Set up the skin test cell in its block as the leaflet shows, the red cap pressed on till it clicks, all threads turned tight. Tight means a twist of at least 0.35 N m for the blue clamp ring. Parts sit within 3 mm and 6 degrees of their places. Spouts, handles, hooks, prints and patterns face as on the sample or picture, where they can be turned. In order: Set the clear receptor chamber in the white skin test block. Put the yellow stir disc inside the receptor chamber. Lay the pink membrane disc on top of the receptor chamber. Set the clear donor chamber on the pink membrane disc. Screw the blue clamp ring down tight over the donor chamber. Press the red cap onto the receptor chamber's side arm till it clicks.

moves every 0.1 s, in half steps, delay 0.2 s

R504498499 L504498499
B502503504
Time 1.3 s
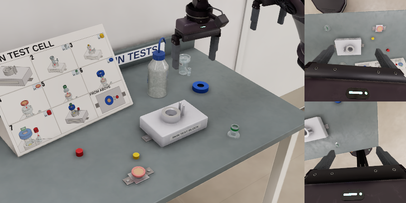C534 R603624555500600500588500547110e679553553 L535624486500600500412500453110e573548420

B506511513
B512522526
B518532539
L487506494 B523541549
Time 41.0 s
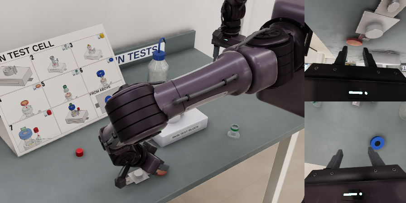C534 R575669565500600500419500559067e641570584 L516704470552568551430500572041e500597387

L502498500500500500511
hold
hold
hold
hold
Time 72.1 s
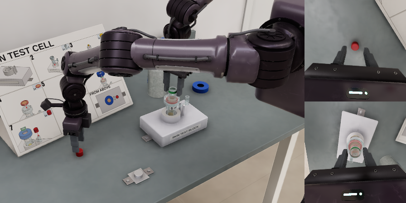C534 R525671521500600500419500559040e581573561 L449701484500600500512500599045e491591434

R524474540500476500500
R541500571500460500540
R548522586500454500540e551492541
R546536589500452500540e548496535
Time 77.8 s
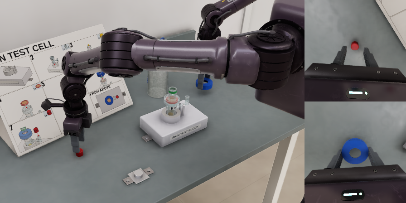C534 R561700583500600500451500413065e623587585 L449701485500600500512500599045e491592434

R516454405500422498500e487474498
R506452407500422500500e468470492
R494452407498424500500
R477448413498424498500
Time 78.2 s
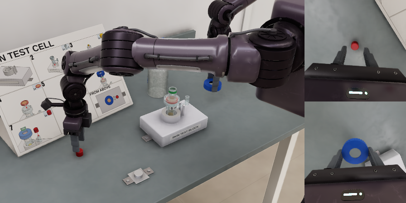C534 R566688560500600501517501401065e625582585 L449701485500600500512500599045e491591435

R460446420500424498500
R445448429500422500500
R431450440500422500500e418450455
R423454450500424500500e420448446
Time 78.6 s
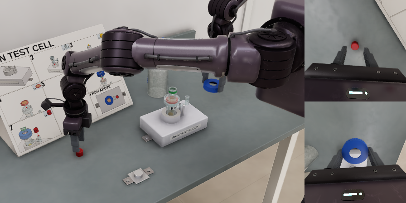C534 R561677541500600500569500428065e612574582 L449701485500600500512500599045e491591435

R418456455500424500500
R415460460500422500500
R413466462498424500500
R424492466498428502500
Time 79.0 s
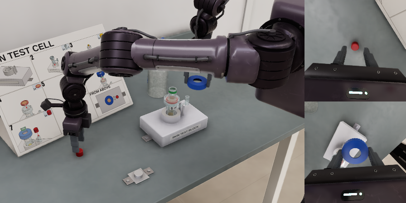C534 R543666529500600500598500479065e595564571 L449701484500600500512500599045e491592434

R440518473500436502500
R469530486500452502500
R493530495500470502500
R505518503500486500500
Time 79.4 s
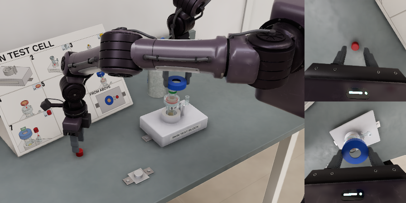C534 R526665521500600500594500534065e582562558 L449701484500600500512500599045e491591434

R505504503
hold
hold
hold
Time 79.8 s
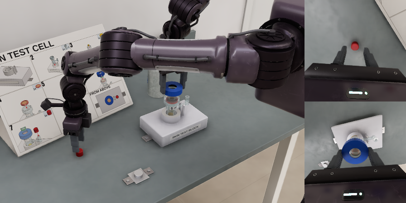C534 R524669521500600500588500547065e580563557 L449701485500600500512500599045e491591434

hold
hold
R507498503
hold
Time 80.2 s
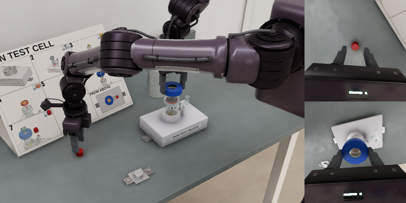C534 R524669521500600500589500547065e580563556 L449701484500600500512500599045e491591434

hold
hold
R502504500
R502510498
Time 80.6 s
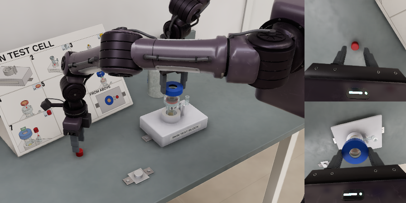C534 R525669521500600500589500546065e580563557 L449701484500600500512500599045e491591434

R504516497
R504522499
R504526501
R502526500
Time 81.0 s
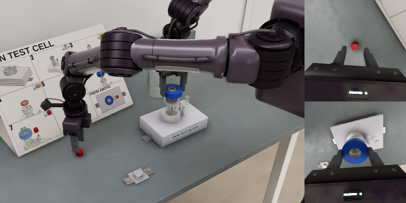C534 R525671521500600500589500546065e580565556 L449701484500600500512500599045e491591434

R502522500
R504514501500506502500
R504506501500544502500
R504506501498584500500
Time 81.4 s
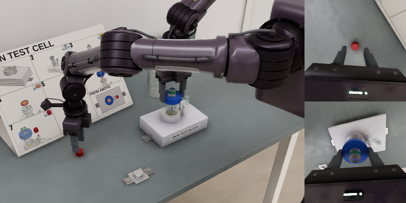C534 R524677521500600500589500546065e578568556 L449701484500600500512500599045e491591434

R504506501498600500500
R504506501500602500500
R504506499500604500500
R504506499500604500500
